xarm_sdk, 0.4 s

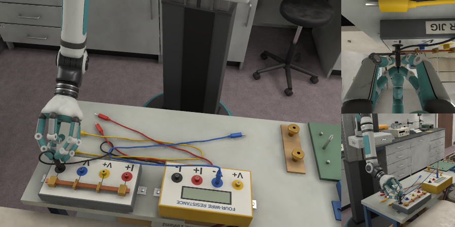R 738 -131 95, 85 19 -49, 27 64 72, 21, tips 0 -26 146, 25 -8 147, 6 6 143, 12 -17 93, -7 -4 143. Base. Camera 1047 287 739, -63 -22 -75, -34 94 1
arm.set_servo_cartesian([737.9, -131.0, 94.7, 124.2, 29.8, 121.4])
arm.set_gripper_position(115)
arm.move_thumb(0.0, -26.3, 146.2)
arm.move_index(25.0, -8.1, 146.7)
arm.move_middle(6.3, 5.7, 142.6)
arm.move_ring(12.1, -17.3, 93.4)
arm.move_little(-7.3, -4.0, 142.7)
base.move(0.0, 0.0, 0.0)

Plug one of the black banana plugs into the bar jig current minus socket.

arm.set_servo_cartesian([736.4, -131.6, 89.3, 124.3, 29.7, 121.4])
arm.set_gripper_position(117)
arm.move_thumb(0.0, -26.4, 146.2)
arm.move_index(25.2, -8.8, 146.7)
arm.move_middle(-6.6, -6.6, 129.3)
arm.move_ring(12.1, -17.4, 93.1)
arm.move_little(8.4, 2.7, 130.0)
base.move(-0.2, 0.0, 0.0)
